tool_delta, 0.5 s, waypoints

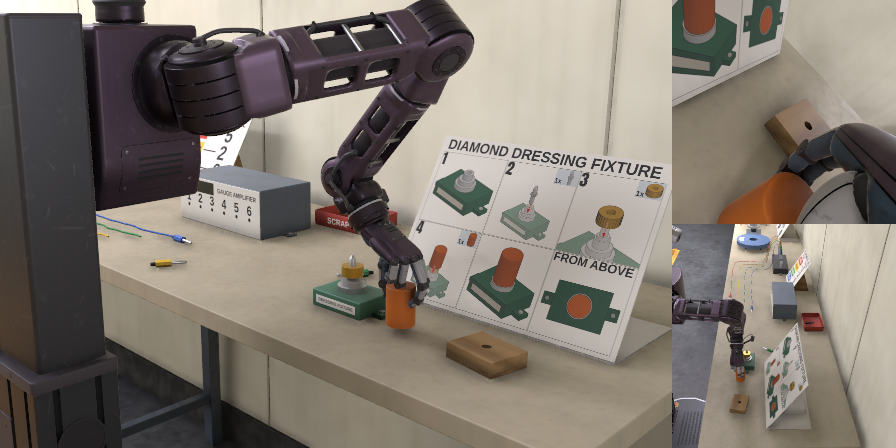R 100 412 1159, 0 100 0, 76 0 -65, 39, tips 13 14 104, 20 65 105, 5 65 105, -8 33 49, -18 33 44. Base. Camera 1322, 0 25 97, 100 0 0

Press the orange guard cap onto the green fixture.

R508473410501500486485t501526493i499488498m500486496r500501499l500501499 B500500500
